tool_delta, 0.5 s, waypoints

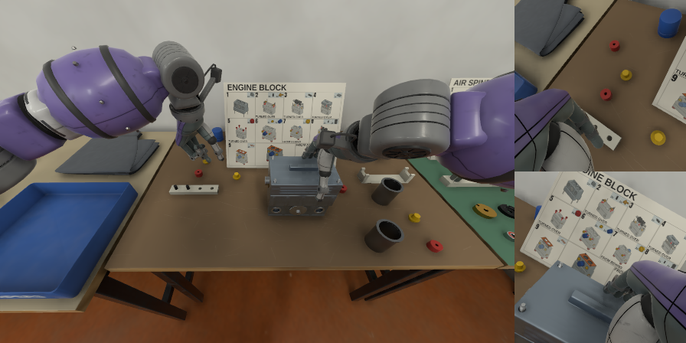R 129 290 283, -14 99 0, 1 0 100, 96, tips 15 -21 118, 21 112 122, 4 116 120, -12 116 116. L -119 303 357, 46 88 -11, 79 -46 -39, 21, tips 15 -22 124, 15 -73 125, 6 -43 74, -10 -40 66. Base. Head 0 45. Camera 1265, 0 71 71, 100 0 0

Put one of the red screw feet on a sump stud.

R499500513500500500500t500500500i500504497m500500500r500500500 L506462492554483519500t500500500i500501500m500499500r500499499 B500500500 E500500
